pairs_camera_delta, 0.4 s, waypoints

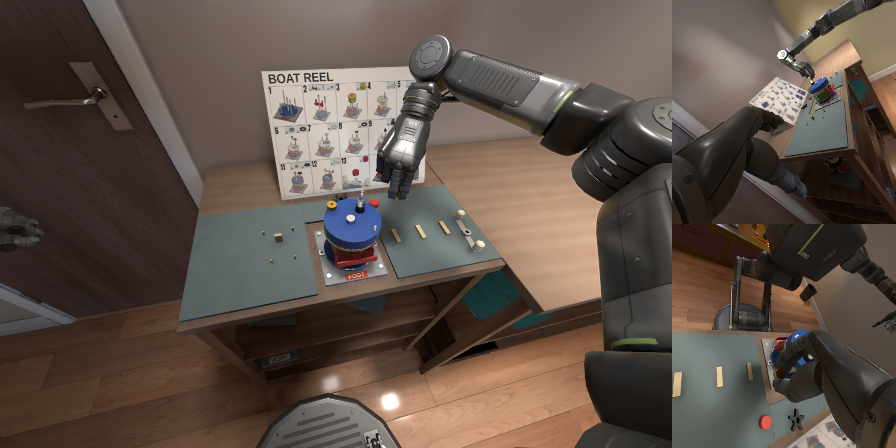R 131 -70 500, -3 65 76, -43 67 -60, 13, tips 14 30 124, 24 58 125, 6 58 125, -10 42 60, -22 40 54. L -416 59 292, 36 34 87, -70 71 1, 96, tips 15 12 123, 21 -106 124, 4 -106 125, -13 -107 122, -28 -104 102. Base. Head -13 40. Camera 461, 4 -65 -76

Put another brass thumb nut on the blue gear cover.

R: position x=-43 y=+36 z=-59 rotation rx=+0.6 ry=-20.5 rz=-23.8 grip=-13 thumb thumb_x=+1 thumb_y=+6 thumb_z=-1 index index_x=-1 index_y=-3 index_z=-1 middle middle_x=+0 middle_y=-2 middle_z=+0 ring ring_x=+0 ring_y=-1 ring_z=+1 little little_x=+0 little_y=+0 little_z=+0 | L: position x=+0 y=+0 z=+0 rotation rx=-0.3 ry=-0.3 rz=-0.2 | base forward=+0 left=+0 turn_left=+0.0 | head pan=-0.2 tilt=+0.0
